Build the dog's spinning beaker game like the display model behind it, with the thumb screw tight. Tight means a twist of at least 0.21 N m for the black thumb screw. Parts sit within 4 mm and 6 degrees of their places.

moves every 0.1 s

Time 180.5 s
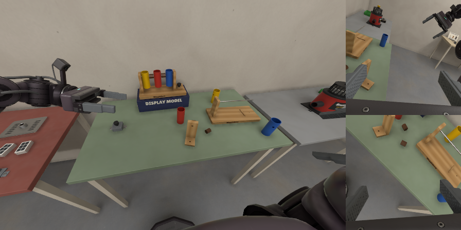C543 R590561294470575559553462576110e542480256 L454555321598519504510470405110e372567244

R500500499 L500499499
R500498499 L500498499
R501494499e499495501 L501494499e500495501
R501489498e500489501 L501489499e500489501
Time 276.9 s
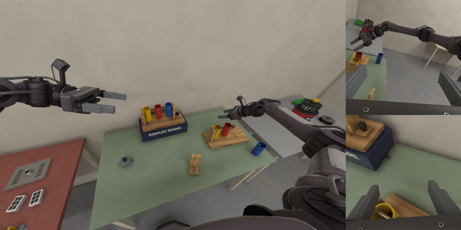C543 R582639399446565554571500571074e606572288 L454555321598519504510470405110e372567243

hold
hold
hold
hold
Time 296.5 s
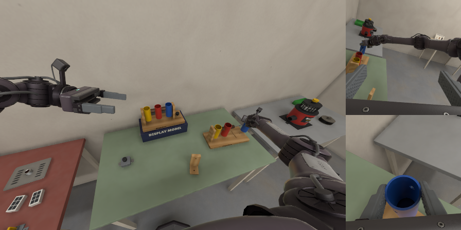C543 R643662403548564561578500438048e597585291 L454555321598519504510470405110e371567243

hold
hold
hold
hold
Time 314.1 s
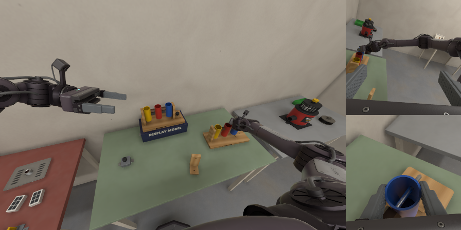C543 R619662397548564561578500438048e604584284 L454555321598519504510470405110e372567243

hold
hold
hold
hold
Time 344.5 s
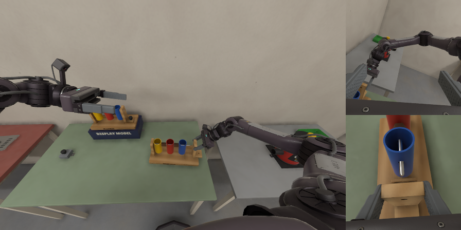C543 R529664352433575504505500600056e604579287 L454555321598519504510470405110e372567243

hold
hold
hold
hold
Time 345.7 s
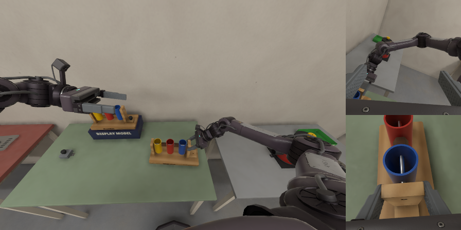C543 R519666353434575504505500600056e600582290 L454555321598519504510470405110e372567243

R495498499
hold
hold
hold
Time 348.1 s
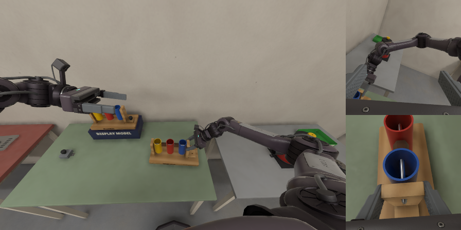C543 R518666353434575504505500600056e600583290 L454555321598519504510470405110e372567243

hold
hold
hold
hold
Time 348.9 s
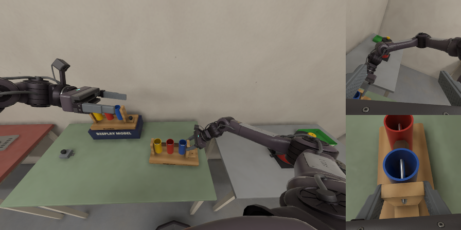C543 R518666353434575504505500600056e600583290 L454555321598519504510470405110e372567243

hold
hold
hold
hold
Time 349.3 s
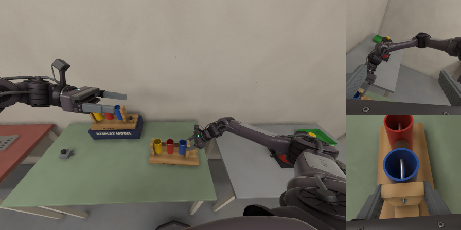C543 R518666353434575504505500600056e600583290 L454555321598519504510470405110e372567243

hold
hold
hold
hold
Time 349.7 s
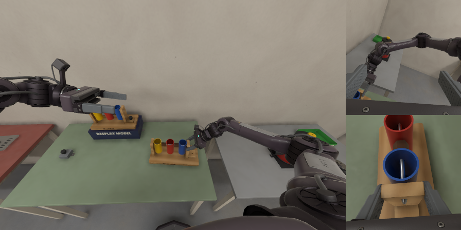C543 R518666353434575504505500600056e600583290 L454555321598519504510470405110e372567243

hold
hold
hold
hold
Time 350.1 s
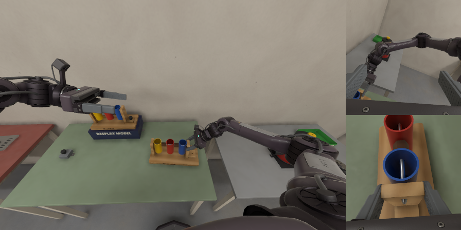C543 R518666353434575504505500600056e600583290 L454555321598519504510470405110e372567243

hold
hold
hold
hold
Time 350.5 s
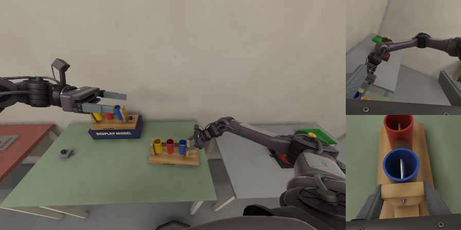C543 R518666353433575504505500600056e600583290 L454555321598519504510470405110e372567243

hold
hold
hold
hold
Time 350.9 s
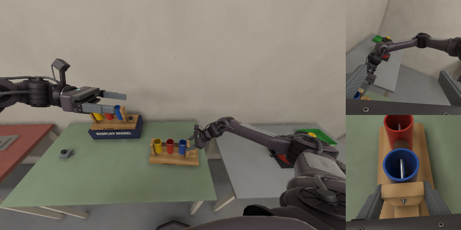C543 R518666353433575504505500600056e600583290 L454555321598519504510470405110e372567243

hold
hold
hold
hold
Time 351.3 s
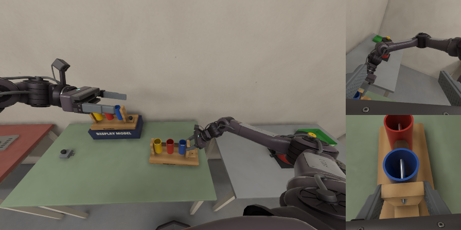C543 R518666353433575504505500600056e600583290 L454555321598519504510470405110e372567243

hold
hold
hold
hold
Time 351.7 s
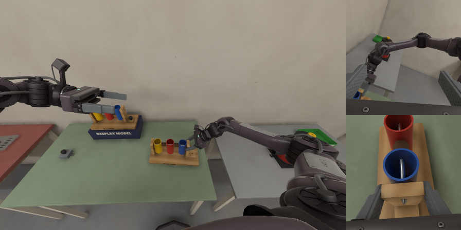C543 R518666353433575504505500600056e600583290 L454555321598519504510470405110e372567243

hold
hold
hold
hold
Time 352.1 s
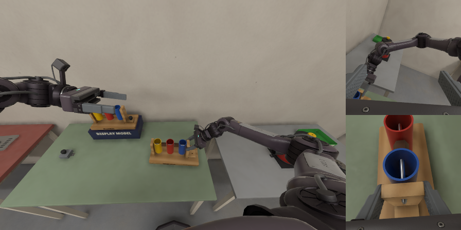C543 R518666353433575504505500600056e600583290 L454555321598519504510470405110e372567243

hold
hold
hold
hold
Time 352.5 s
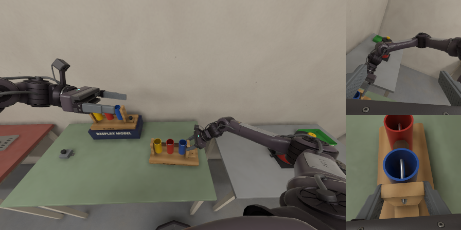C543 R518666353433575504505500600056e600583290 L454555321598519504510470405110e372567243

hold
hold
hold
hold
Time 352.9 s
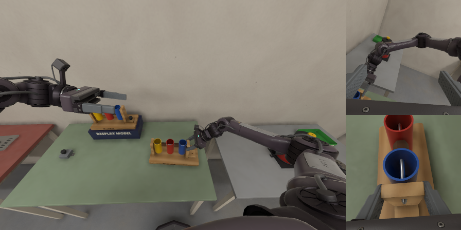C543 R518666353433575504505500600056e600583290 L454555321598519504510470405110e372567243

hold
hold
hold
hold
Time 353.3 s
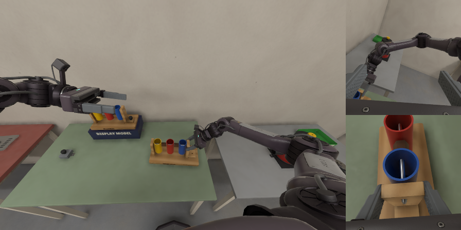C543 R518666353433575504505500600056e600583290 L454555321598519504510470405110e372567243

hold
hold
hold
hold
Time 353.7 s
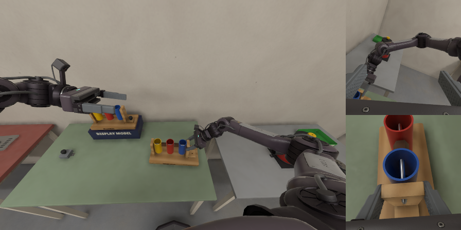C543 R518666353433575504505500600056e600583290 L454555321598519504510470405110e372567243

hold
hold
hold
hold
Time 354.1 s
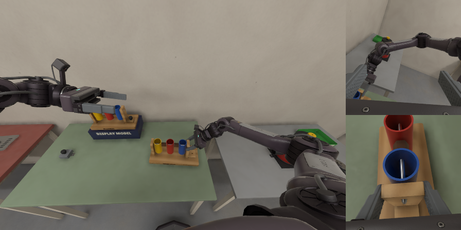C543 R518666353433575504505500600056e600583290 L454555321598519504510470405110e372567243

hold
hold
hold
hold
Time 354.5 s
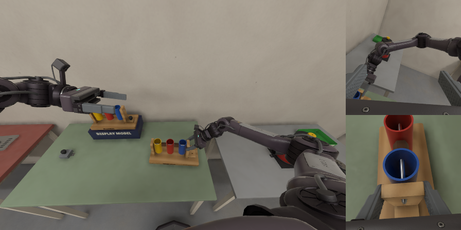C543 R518666353433575504505500600056e600583290 L454555321598519504510470405110e372567243

hold
hold
hold
hold
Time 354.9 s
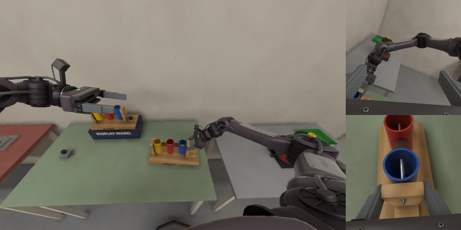C543 R518666353433575504505500600056e600583290 L454555321598519504510470405110e372567243

hold
hold
hold
hold
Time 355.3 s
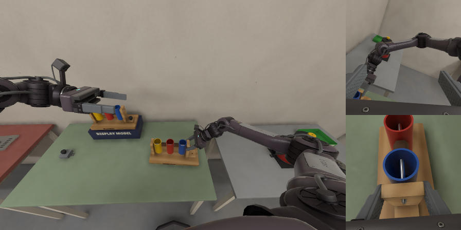C543 R518666353433575504505500600056e600583290 L454555321598519504510470405110e372567243

hold
hold
hold
hold
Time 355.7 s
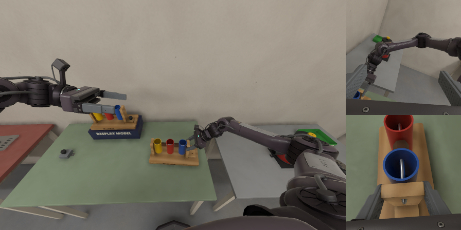C543 R518666353433575504505500600056e600583290 L454555321598519504510470405110e372567243

hold
hold
hold
hold
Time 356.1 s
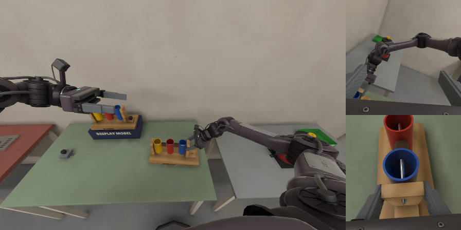C543 R518666353433575504505500600056e600583290 L454555321598519504510470405110e372567243

hold
hold
hold
hold
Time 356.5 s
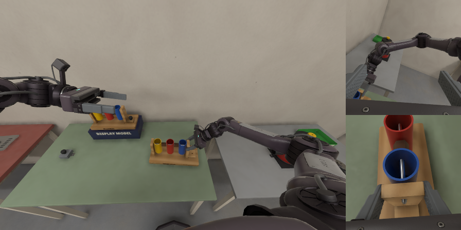C543 R518666353433575504505500600056e600583290 L454555321598519504510470405110e372567243

hold
hold
hold
hold
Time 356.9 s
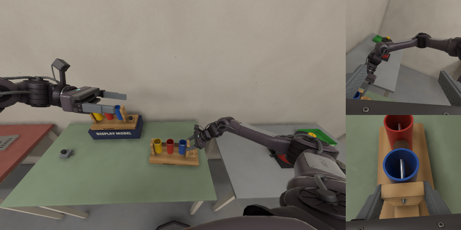C543 R518666353433575504505500600056e600583290 L454555321598519504510470405110e372567243

hold
R500499499500500501510
R500499499500500501509
hold
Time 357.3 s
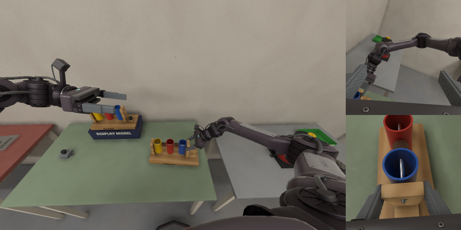C543 R518666353433574504505500600061e600583290 L454555321598519504510470405110e372567243

hold
R500498498
R502493498
R505485499
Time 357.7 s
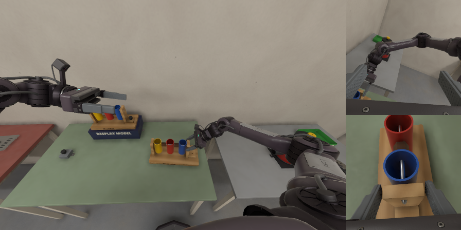C543 R518665353433574504505500600065e600582290 L454555321598519504510470405110e372567243

R507475501501501500500
R505467507500505501489
R499464517500510503500
R492467528501514505500
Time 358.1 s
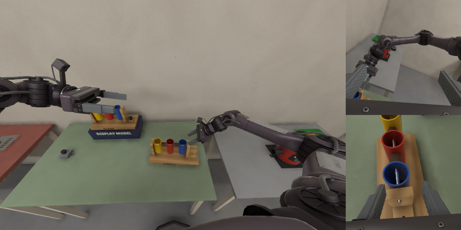C543 R520652357432573509513500599054e604578288 L454555321598519504510470405110e372567243

R488480533501517505500
R487493536501519506500
R488506534502519506500
R491512528502516504500
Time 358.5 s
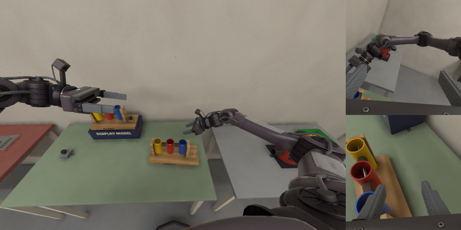C543 R515647371431567527536500593054e601581290 L454555321598519504510470405110e372567243

R494511519501511503500
R497507510501506502500
hold
R500500499
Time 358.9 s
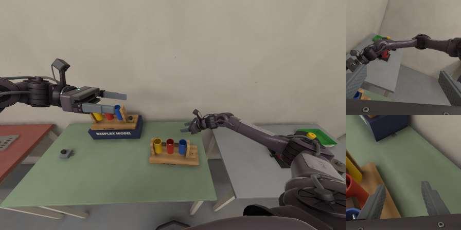C543 R513651378433564537549501587054e598585290 L454555321598519504510470405110e372567243

hold
hold
hold
hold
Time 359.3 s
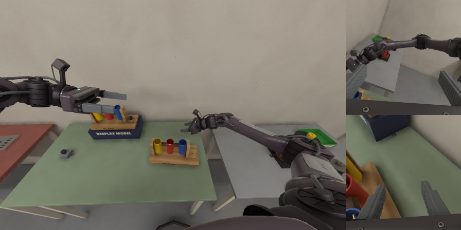C543 R513651378433564537549500587054e598585290 L454555321598519504510470405110e372567243

hold
B500501501
B503503507
B508508517
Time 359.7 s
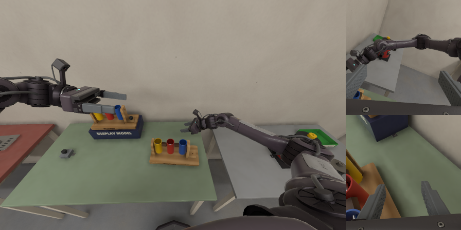C543 R513651378433564537549500587054e598585291 L454555321598519504510470405110e371567243

B514514529
B519520539
B524524549
B527528558
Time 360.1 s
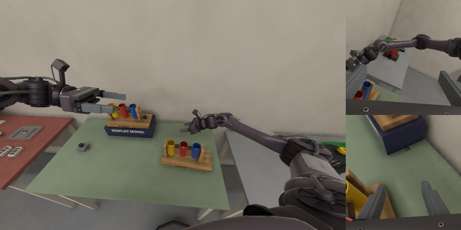C543 R512652379433564537549501587054e597585291 L453555321598519504510470405110e371567243

B530532565
B532536570
B533538575
B534538577
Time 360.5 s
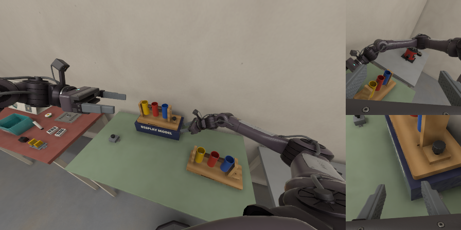C543 R513652378433564537549501587054e597585290 L454555320598519504510470405110e371567242

B535538578
B535538577
B533537573
B531535568
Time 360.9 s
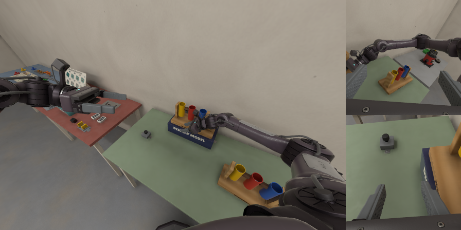C543 R513652378433564537549501587054e599585289 L455555320598519504510470405110e372567242

B528531562
B525527555
B521522546
B517517536
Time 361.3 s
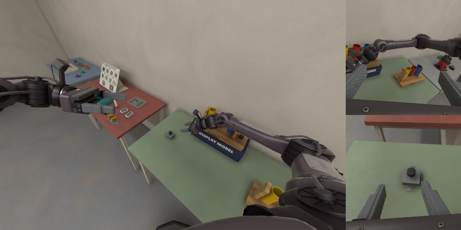C543 R514651378433564537549500587054e600585290 L455555320598518504510470405110e373567242

B512512525
B506507514
hold
hold
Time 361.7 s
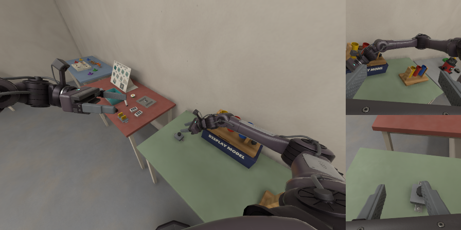C543 R514651378433564537549500587054e600585290 L455555320598518504510470405110e373567242

hold
hold
hold
hold
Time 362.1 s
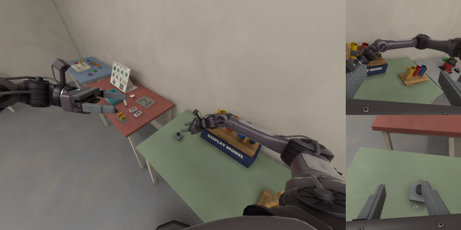C543 R513651379433564537549500587054e598585291 L454555321598519504510470405110e371567243

hold
hold
hold
hold
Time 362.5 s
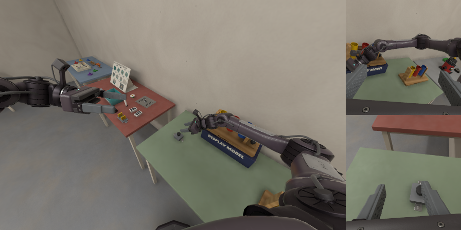C543 R513651378433564537549500587054e598585290 L454555321598519504510470405110e372567243

hold
hold
hold
hold
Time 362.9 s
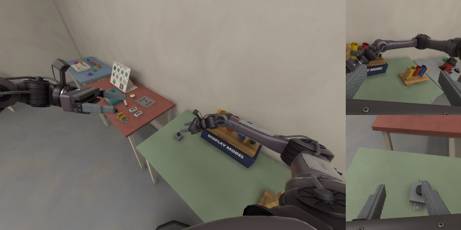C543 R513652378433564537549500587054e598585290 L454555321598519504510470405110e372567243

hold
hold
hold
hold
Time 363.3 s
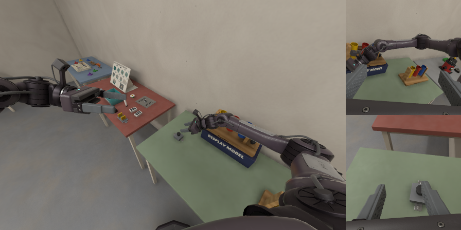C543 R513651378433564537549500587054e598585290 L454555321598519504510470405110e372567243

hold
hold
hold
hold
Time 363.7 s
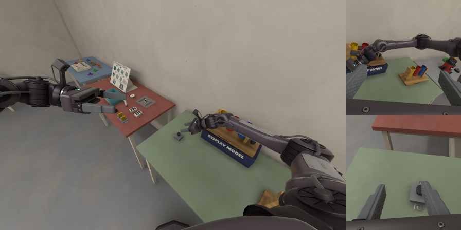C543 R513651378433564537549500587054e598585290 L454555321598519504510470405110e372567243

hold
hold
hold
hold
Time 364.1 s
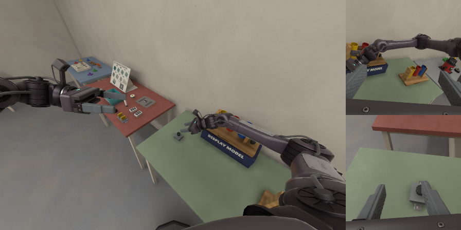C543 R513651378433564537549500587054e598585290 L454555321598519504510470405110e372567243

hold
hold
hold
hold
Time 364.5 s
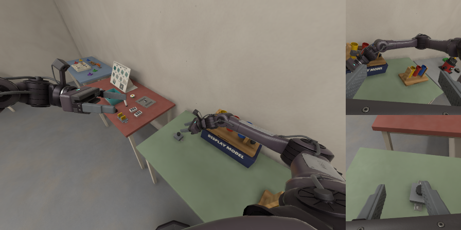C543 R513651378433564537549500587054e598585290 L454555321598519504510470405110e372567243

hold
hold
hold
hold
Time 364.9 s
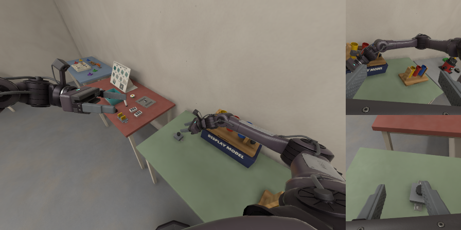C543 R513651378433564537549500587054e598585290 L454555321598519504510470405110e372567243

hold
hold
hold
hold
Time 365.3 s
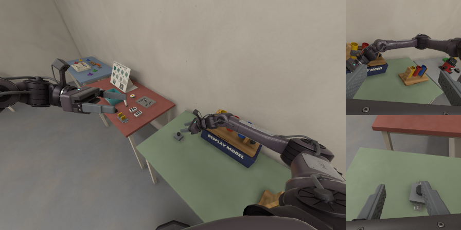C543 R513651378433564537549500587054e598585290 L454555321598519504510470405110e372567243

R499501500499502499500
R499505502499505497500
R498510504497510495500
R497514506495515493500
